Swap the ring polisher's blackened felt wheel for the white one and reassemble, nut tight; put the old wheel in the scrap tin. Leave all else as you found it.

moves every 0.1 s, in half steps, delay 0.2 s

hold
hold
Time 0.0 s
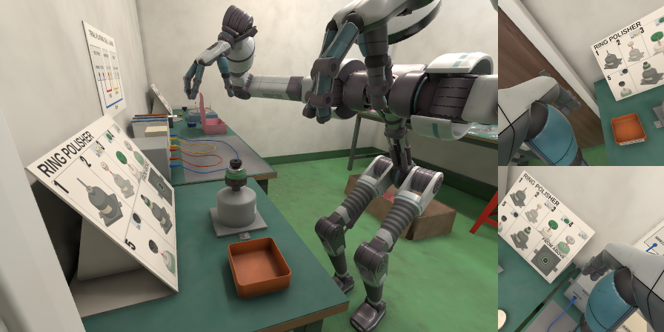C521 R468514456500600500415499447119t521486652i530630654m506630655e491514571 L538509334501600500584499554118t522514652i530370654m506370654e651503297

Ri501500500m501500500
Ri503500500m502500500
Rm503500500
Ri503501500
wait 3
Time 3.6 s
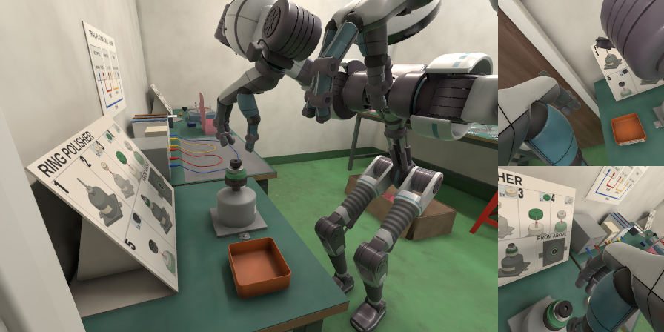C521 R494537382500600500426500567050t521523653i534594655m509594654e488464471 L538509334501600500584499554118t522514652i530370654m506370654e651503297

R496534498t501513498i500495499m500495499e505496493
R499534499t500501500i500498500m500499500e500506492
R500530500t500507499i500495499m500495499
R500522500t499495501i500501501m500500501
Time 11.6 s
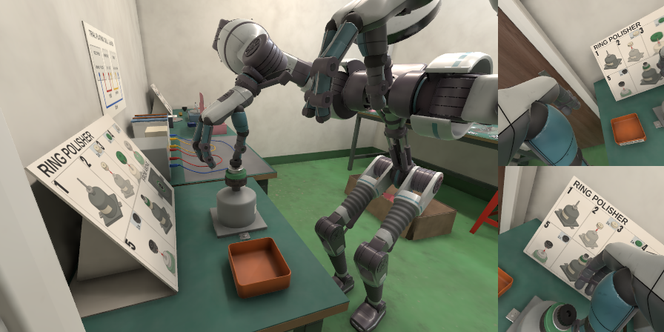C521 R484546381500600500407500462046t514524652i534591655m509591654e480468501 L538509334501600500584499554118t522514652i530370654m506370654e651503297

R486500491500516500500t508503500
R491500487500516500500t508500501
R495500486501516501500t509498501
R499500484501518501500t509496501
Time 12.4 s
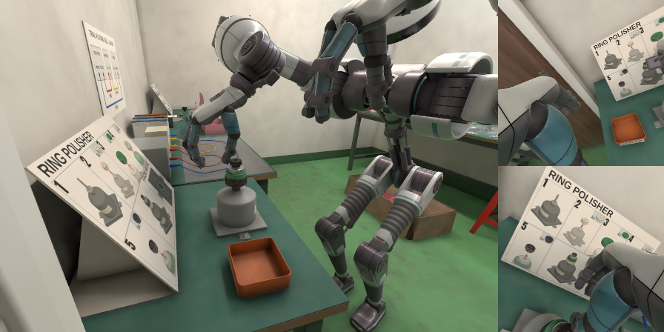C521 R480546378500600500401500483037t523533652i534591655m509591654e482467493 L538509334501600500584499554118t522514652i530370654m506370654e651503297

R519502497501516501500t500485502
R521502500500516500500t497483502
R521502505500516500500t493485501
R519502510500516500500t491488500e509488484
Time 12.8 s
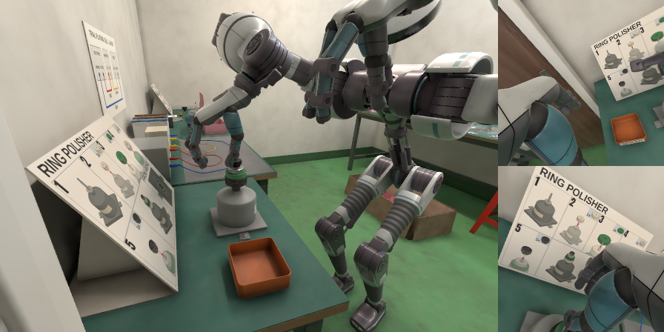C521 R482546377500600500400500495043t531527653i534591655m509591654e483466487 L538509334501600500584499554118t522514652i530370654m506370654e651503297

R515500514501516501500t490494499
R513500515501514501500t491500499
R510500518503514500500t493503499
R507500520501516499500t496506500
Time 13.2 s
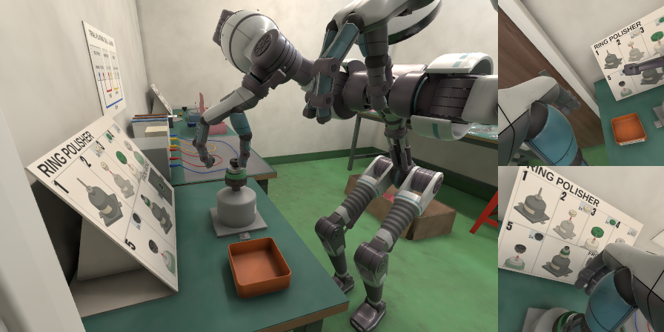C521 R486546379500600499400500506058t523512654i534591655m509591654e484465485 L539509334501600500584499554118t522514652i530370654m506370654e651503297

R503500521501516499500t498507500
R499500520500516500500t499509500
R496500520500516500500t500509500
R492500518500516500500t501510500
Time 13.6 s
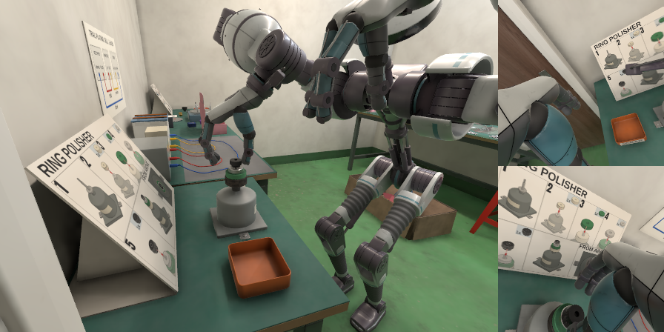C521 R487546382500600500401500516055t518515653i534591655m509591654e484464485 L538509334501600500584499554118t522514652i530370654m506370654e651503297

R488500516500516500500t502510499
R484500515500516500500t503510499
R481500509500516500500t505510499
R480498505503516500500t506510499
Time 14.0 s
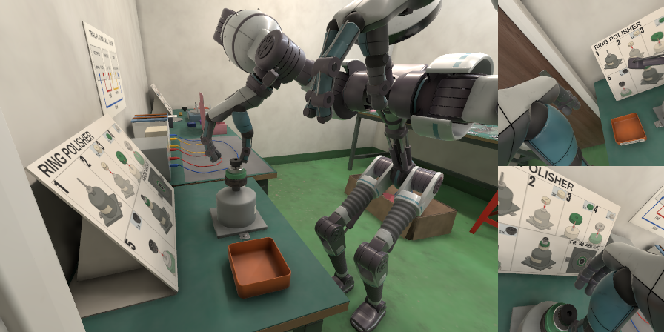C521 R486546386500600499404500528051t516519653i534591655m509591654e484464486 L539509334501600500584499554118t522514652i530370654m506370654e651503297

R482498500501516501500t508509500
R485500495500518500500t509506500
R488502492500518500500t509502500
R489500488500518500500t510500501
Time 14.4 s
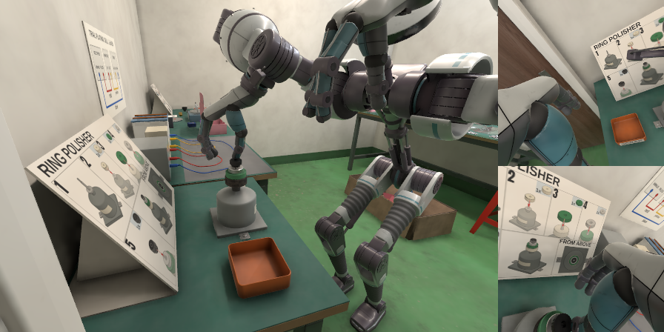C521 R483546388500600500407500537042t517528652i534591655m509591654e484465485 L538509334501600500584499554118t522514652i530370654m506370654e651503297

R492500483500516500500t510496501
R500500482500516500500t508493502
R504502483500516500500t505490502
R508502485500516500500t502488502
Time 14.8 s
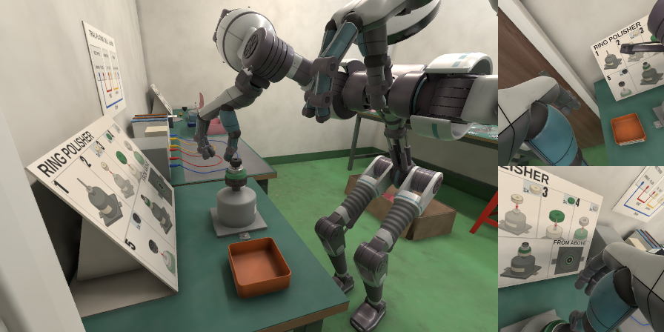C521 R481546386500600500412500548037t524534652i534591655m509591654e485465481 L538509334501600500584499554118t522514652i530370654m506370654e651503297

R512502487500516500500t499486501
R516502488501516501500t496485501e510496469
R520502490500516500500t493485501e510494472
R522500494500516500500t491487501
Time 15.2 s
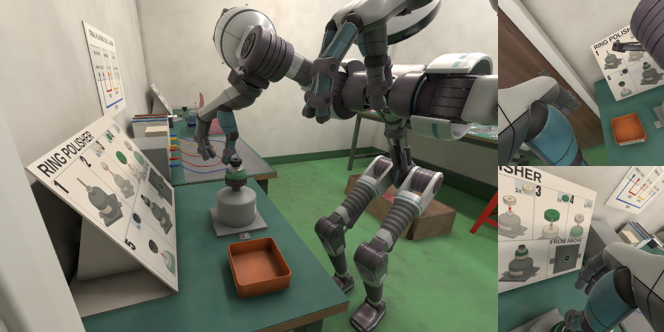C521 R482546384500600500418500558041t530529653i534591655m509591654e486466476 L538509334501600500584499554118t522514652i530370654m506370654e651503297

R523500501500514500500t490491500
R521500505501514499500t490496499
R521500508501514499500t491500499
R516500509500514500500t493504499
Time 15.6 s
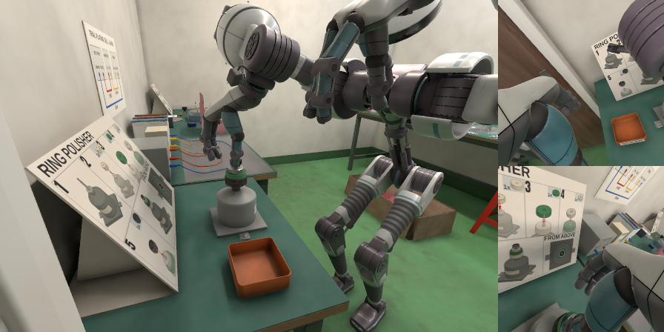C521 R486546383500600499425500566056t525514654i534591655m509591654e487465472 L539509334501600500584499554118t522514652i530370654m506370654e651503297

R511500506t497506500
R504500504500504500500t499508500
Rt501509500
R499500501t501509500
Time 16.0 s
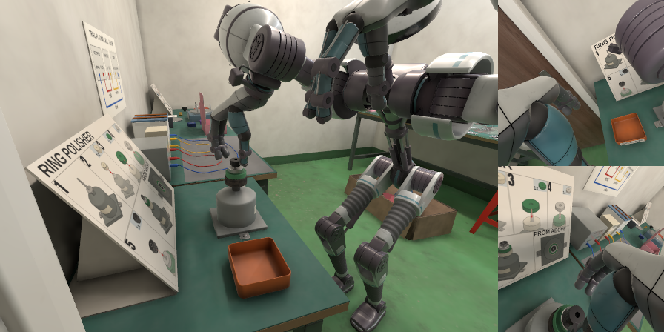C521 R489546384500600499431500572056t517515653i534591655m509591654e487465472 L539509334501600500584499554118t522514652i530370654m506370654e651503297

Rt502510500
Rt503511500
R498500504500504500500t503512499
R505500509500510500500t504513499e509486495
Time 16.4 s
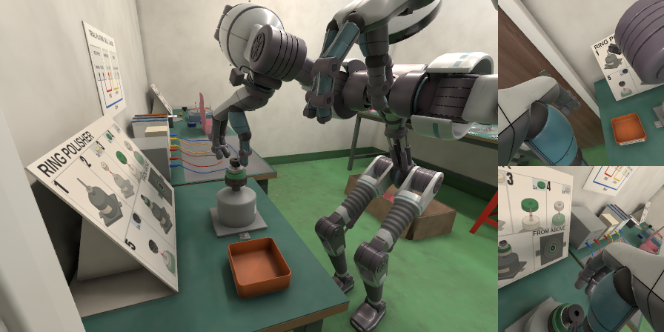C521 R489546384500600500431500572053t518517653i534591655m509591654e487465472 L539509334501600500584499554118t522514652i530370654m506370654e651503297

R506502513500516500500t504513499e513476496
R506500519500520500500t503514499e514474498
R502500523501520499500t502514498e508482503
R497500524503520500500t502515498
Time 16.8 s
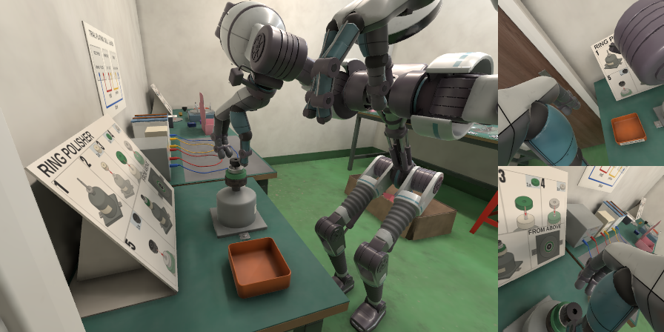C521 R491546385500600499437501577052t521519654i534591655m509591654e489462471 L539509334501600500584499554118t522514652i530370654m506370654e651503297

R492500521501520501500t504515498
R489500518500520500500
R485500513500522500500t508512499
R484502509500522500500t510507499
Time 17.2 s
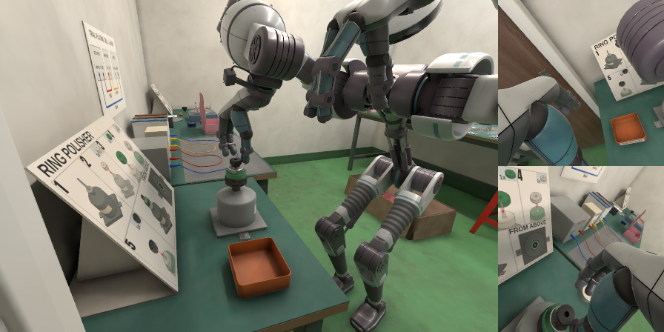C521 R492546389500600500446500584048t516523653i534591655m509591654e490461472 L539509334501600500584499554118t522514652i530370654m506370654e651503297

R486502505500522500500t510501500
R486502502500520500500t510497501
R486502496500520500500t508493502
R488502492500520500500t505490502
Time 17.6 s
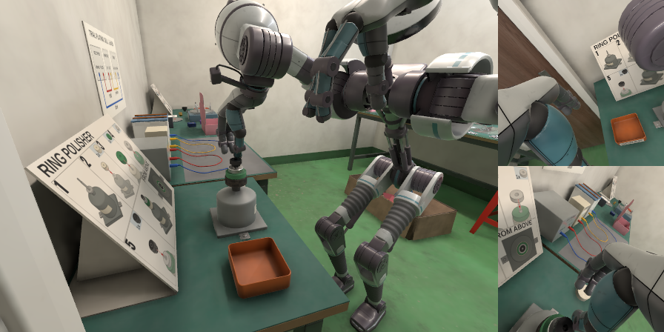C521 R489545392500600500460500591034t522536651i534591655m509591654e489462473 L538509334501600500584499554118t522514652i530370654m506370654e651503297

R492502488500520500500t503488502
R495502486500520500500t500487502
R501502483500520500500t498486502
R505502482500520500500t496485502
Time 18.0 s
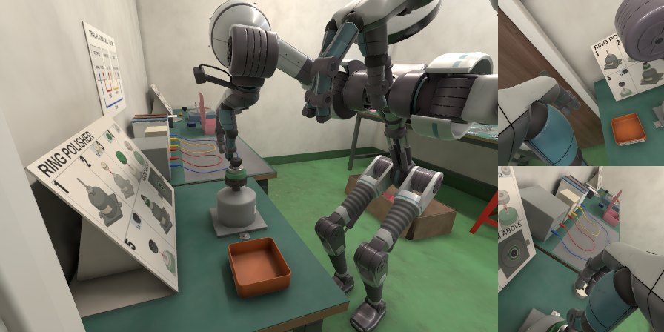C521 R487545391500600500472500596037t528533652i534591655m509591654e488463471 L538509334501600500584499554118t522514652i530370654m506370654e651503297

R510502481500518500500t494485502
R514502482501518499500t492486501e510498478
R515500484501518499500t490490500e510498478
R519500485500518500500t490495499
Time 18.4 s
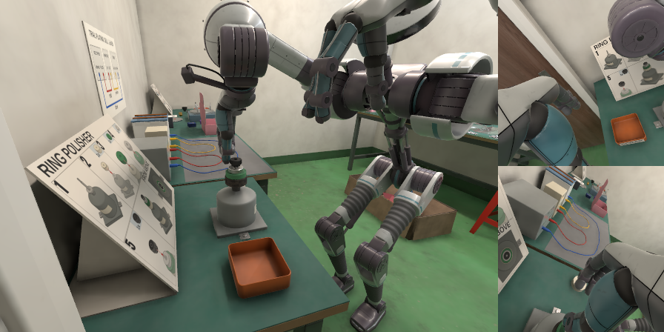C521 R487545388500600500486500599049t529521654i534591655m509591654e489464467 L538509334501600500584499554118t522514652i530370654m506370654e651503297

R520500490500518500500t491500499
R522500494500518500500t495503499
R519500497500518500500t498505500
R521500500500518500500t500506500
